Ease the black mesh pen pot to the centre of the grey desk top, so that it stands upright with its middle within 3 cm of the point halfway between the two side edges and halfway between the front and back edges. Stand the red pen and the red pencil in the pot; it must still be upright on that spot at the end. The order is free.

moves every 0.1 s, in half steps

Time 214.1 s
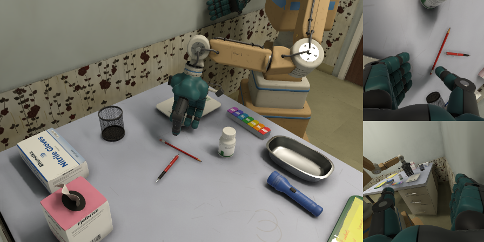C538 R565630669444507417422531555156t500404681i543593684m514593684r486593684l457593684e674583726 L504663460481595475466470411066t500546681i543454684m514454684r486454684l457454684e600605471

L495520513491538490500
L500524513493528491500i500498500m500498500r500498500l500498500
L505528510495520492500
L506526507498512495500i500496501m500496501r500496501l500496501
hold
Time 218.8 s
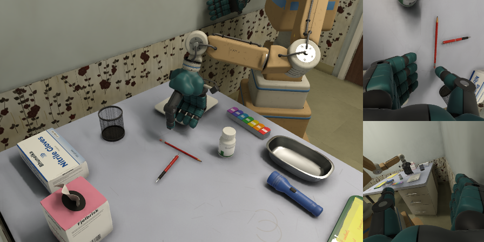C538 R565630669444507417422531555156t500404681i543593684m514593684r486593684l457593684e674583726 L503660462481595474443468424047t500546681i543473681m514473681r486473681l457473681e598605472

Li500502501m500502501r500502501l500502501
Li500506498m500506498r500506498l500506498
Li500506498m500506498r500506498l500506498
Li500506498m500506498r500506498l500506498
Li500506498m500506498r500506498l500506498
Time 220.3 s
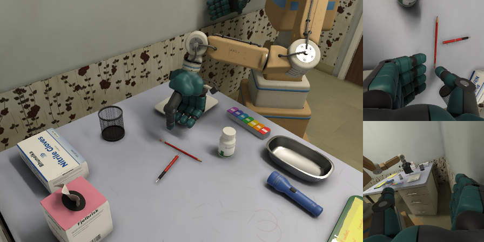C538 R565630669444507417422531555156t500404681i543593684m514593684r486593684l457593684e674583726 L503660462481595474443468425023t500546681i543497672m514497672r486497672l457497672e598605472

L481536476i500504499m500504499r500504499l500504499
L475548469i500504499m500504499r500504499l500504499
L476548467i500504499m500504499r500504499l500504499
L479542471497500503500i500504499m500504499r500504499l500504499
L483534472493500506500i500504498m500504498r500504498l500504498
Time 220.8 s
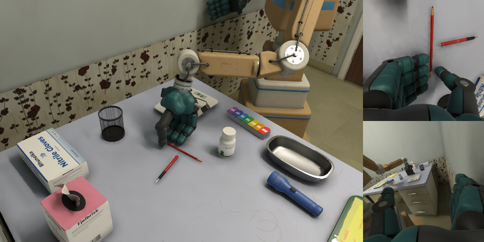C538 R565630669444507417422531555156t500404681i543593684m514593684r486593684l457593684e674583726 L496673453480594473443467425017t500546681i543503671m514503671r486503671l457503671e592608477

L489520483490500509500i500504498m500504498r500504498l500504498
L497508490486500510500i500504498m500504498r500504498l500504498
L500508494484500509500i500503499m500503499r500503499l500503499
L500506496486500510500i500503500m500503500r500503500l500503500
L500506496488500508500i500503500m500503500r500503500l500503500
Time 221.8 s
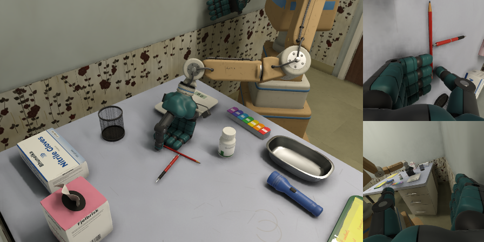C538 R565630669444507417422531555156t500404681i543593684m514593684r486593684l457593684e674584726 L493676450468585458449448432010t500546681i543510667m514510667r486510667l457510667e597614481

Li500496501m500496501r500496501l500496501
Li500496502m500496502r500496502l500496502
L504504500501500498500
Li500497503m500497503r500497503l500497503
hold
Li500498502m500498502r500498502l500498502
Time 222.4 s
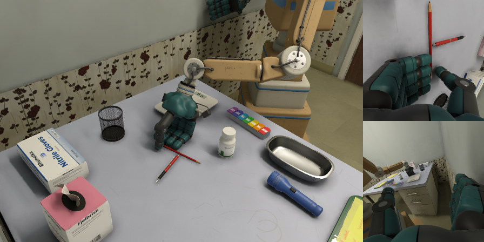C538 R565630670444507417422531555156t500404681i543593684m514593684r486593684l457593684e674584726 L493675450468585458449447432012t500546681i543508668m514508668r486508668l457508668e597614482

Lt500492500
Lt500495502i500499502m500499502r500499502l500499502
Lt500495501
Lt500495501
Lt500494500i500498501m500498501r500498501l500498501
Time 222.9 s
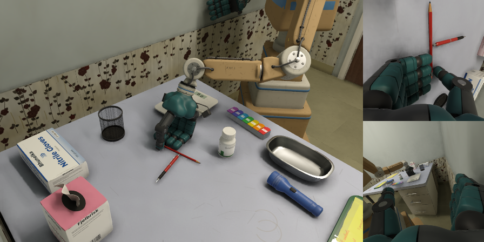C538 R565630670444507417422531555156t500404681i543593684m514593684r486593684l457593684e674584726 L493676450468585458449447432004t500539682i543509668m514509668r486509668l457509668e597615482

Lt500494500i500497501m500497501r500497501l500497501
Lt500494500
Lt500494500i500497501m500497501r500497501
Lt500495500
hold
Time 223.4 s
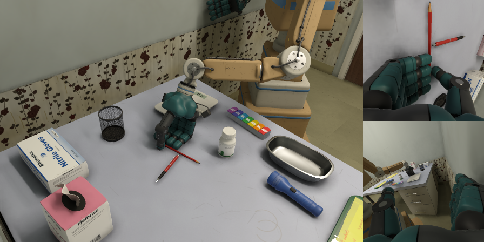C538 R565630670444507417422531555156t500404681i543593684m514593684r486593684l457593684e674584726 L493676450468585458449447432000t500534682i543508668m514508668r486508668l457508668e597614482

Li500498502m500498502r500498502
Ll500498502
Lt500497500i500499502m500499502r500499502l500499502
hold
hold
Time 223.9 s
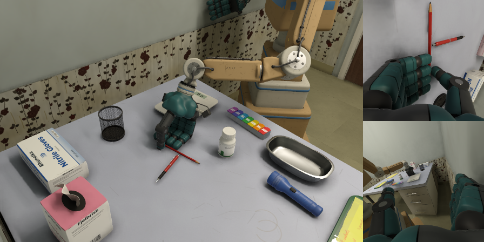C538 R565630670444507417422531555156t500404681i543593684m514593684r486593684l457593684e674584726 L493675450468585458449447432000t500533682i543508669m514508669r486508669l457508669e597615482

hold
L504504500
L504502500
hold
L504500500i500501499m500501499r500501499l500501499
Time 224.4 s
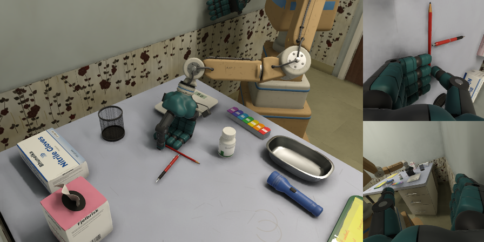C538 R565630669444507417422531555156t500404681i543593684m514593684r486593684l457593684e674584726 L493675450468585458449447432000t500533682i543508669m514508669r486508669l457508669e597614481

hold
Li500500499m500500499r500500499l500500499
L504498500i500500499m500500499r500500499l500500499
hold
L504498500
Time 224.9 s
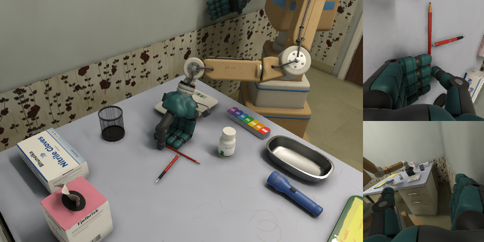C538 R565630669444507417422531555156t500404681i543593684m514593684r486593684l457593684e674583726 L493675450469585458449448432000t500533682i543508668m514508668r486508668l457508668e597614481

L504494500
L503486499
L502478501i500500501m500500501r500500501l500500501
L500470500
L502464501
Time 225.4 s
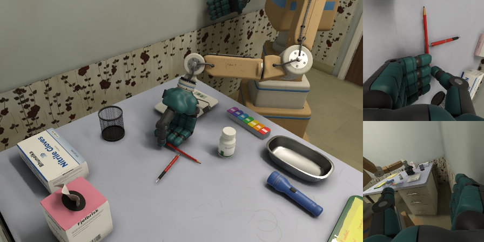C538 R565630669444507417422531555156t500404681i543593684m514593684r486593684l457593684e674583726 L494671450469585458449448432000t500532682i543508669m514508669r486508669l457508669e597613480

L499460502t500498500i500501500m500501500r500501500l500501500
L500462500t500497500i500502499m500502499r500502499l500502499
L500476500t500496500
L503490499
Li500500499m500500499r500500499l500500499
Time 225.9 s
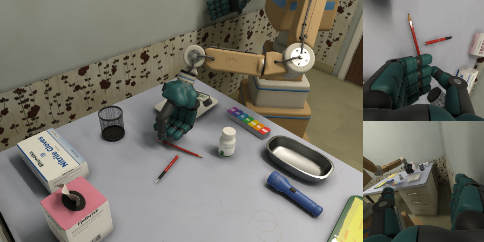C538 R565630669444507417422531555156t500404681i543593684m514593684r486593684l457593684e674583726 L494665450469585458449448432000t500529682i543510668m514510668r486510668l457510668e597610477

Li500499500m500499500r500499500l500499500
hold
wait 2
Lt500503498
hold
hold
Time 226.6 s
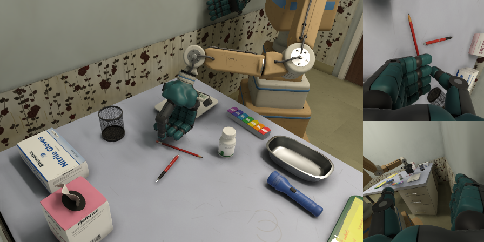C538 R565630669444507417422531555156t500404681i543593684m514593684r486593684l457593684e674583726 L494665450469585458449448432000t500530681i543509668m514509668r486509668l457509668e597610477

Lt500505499
Lt500506500
Lt500507500
Lt500507500
Lt500507500
Lt500507500
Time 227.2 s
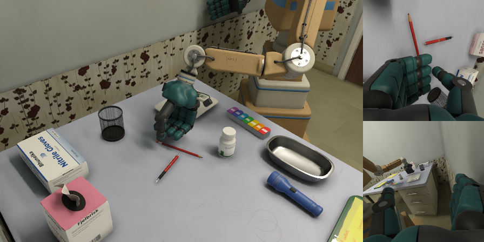C538 R565630669444507417422531555156t500404681i543593684m514593684r486593684l457593684e674583726 L494665450469585458449448432003t500538680i543509668m514509668r486509668l457509668e597610477

Lt500507500
hold
hold
L502506507503492497500
L501516513508484496500
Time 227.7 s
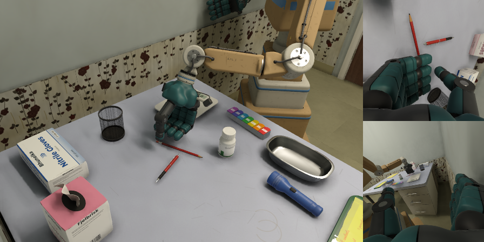C538 R565630669444507417422531555156t500404681i543593684m514593684r486593684l457593684e674583726 L494666451471586458450449430009t500544680i543509668m514509668r486509668l457509668e596611478

L500520517510482495500
L503522516508482495500
L502524511503482497500
L501526509500486500500
L499522502495494502500
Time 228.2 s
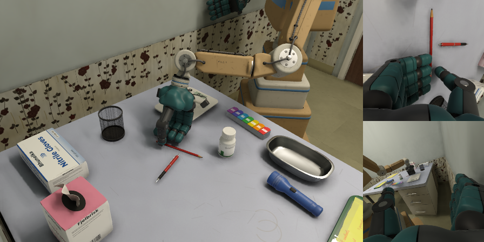C538 R565630669444507417422531555156t500404681i543593684m514593684r486593684l457593684e674583726 L494673454480589459461455420010t500544680i543509668m514509668r486509668l457509668e590614484

L498518495490498505500
L496512488490500505500
L495506485492502504500
L496504482i500499501m500499501r500499501l500499501
L496504482i500498502m500498502r500498502l500498502
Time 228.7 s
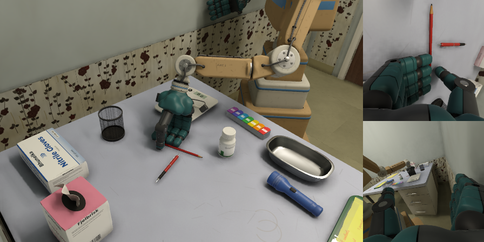C538 R565630670444507417422531555156t500404681i543593684m514593684r486593684l457593684e674583726 L492676451477585453463448423009t500544680i543510667m514510667r486510667l457510667e590616486

L499504487i500497503m500497503r500497503l500497503
Li500496503m500496503r500496503l500496503
hold
Li500496502m500496502r500496502l500496502
hold
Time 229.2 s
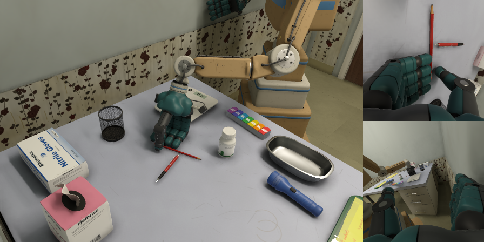C538 R565630670444507417422531555156t500404681i543593684m514593684r486593684l457593684e674584726 L491675450477585453463447423010t500544680i543508668m514508668r486508668l457508668e589615486

hold
Li500498501m500498501r500498501l500498501
hold
Li500499501m500499501r500499501l500499501
Li500500501m500500501r500500501l500500501
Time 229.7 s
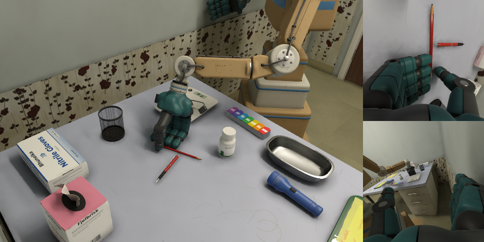C538 R565630670444507417422531555156t500404681i543593684m514593684r486593684l457593684e674584726 L491676450477585453463447423010t500544680i543508668m514508668r486508668l457508668e589615486

hold
Li500500501m500500501r500500501l500500501
Lt500499500
Lt500496502
Li500498502m500498502r500498502l500498502
Lt500496501i500497502m500497502r500497502l500496502
Lt500494501i500495503m500495503r500495503l500495503
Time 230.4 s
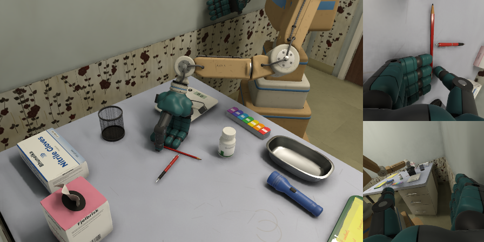C538 R565630670444507417422531555156t500404681i543593684m514593684r486593684l457593684e674583726 L491676450477585453463448423006t500541682i543510668m514510668r486510668l457510668e589615486

Lt500493500
Lt500493500
Lt500493500
Lt500493500
Lt500493499i500498501m500498501r500498501l500498501
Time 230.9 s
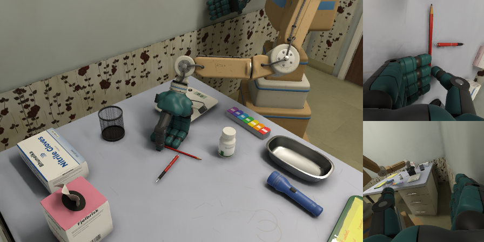C538 R565630670444507417422531555156t500404681i543593684m514593684r486593684l457593684e674584726 L491675450477585453463447424000t500533682i543508669m514508669r486508669l457508669e589615486

L504508500501498498500t500492499i500499501m500499501r500499501l500499501
hold
Li500501500m500501500r500501500l500501500
Li500502499m500502499r500502499l500502499
Li500503498m500503498r500503498l500503498
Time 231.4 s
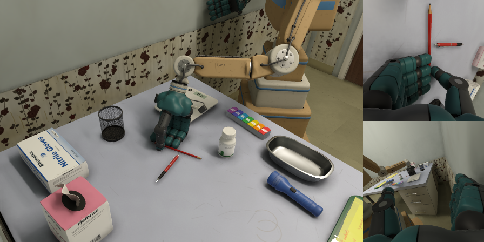C538 R565630670444507417422531555156t500404681i543593684m514593684r486593684l457593684e674584726 L491675450477585452464447424000t500531682i543508669m514508669r486508669l457508669e589615486

L506506500
L506502500t500495499i500501499m500501499r500501499l500501499
L504500500
L504498500
L504496500
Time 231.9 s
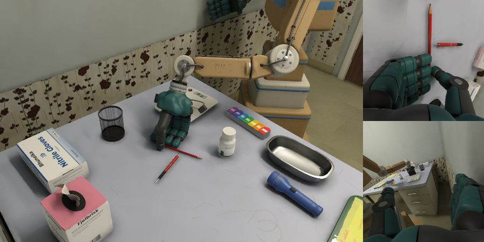C538 R565630669444507417422531555156t500404681i543593684m514593684r486593684l457593684e674583726 L491675450477585452463447423000t500532682i543508668m514508668r486508668l457508668e589615486

L504496500i500501499r500501499
L504490500m500501499l500501499
L503480499
L500470500
L500466500
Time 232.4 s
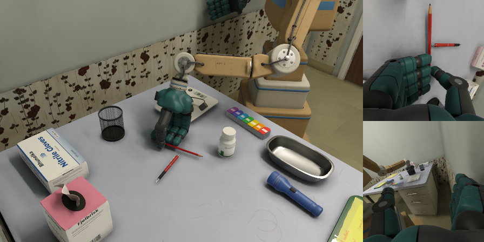C538 R565630669444507417422531555156t500404681i543593684m514593684r486593684l457593684e674583726 L492672450478585453463448423000t500531682i543508668m514508668r486508668l457508668e589614485

L500462500
L502460501
L502468501
hold
hold
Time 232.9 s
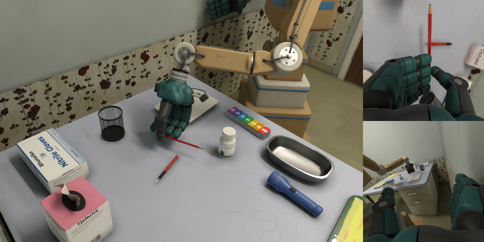C538 R565630669444507417422531555156t500404681i543593684m514593684r486593684l457593684e674583726 L492664450478585453463448423000t500531682i543508668m514508668r486508668l457508668e589611482

hold
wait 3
L500498500
hold
hold
L500492500501500503500
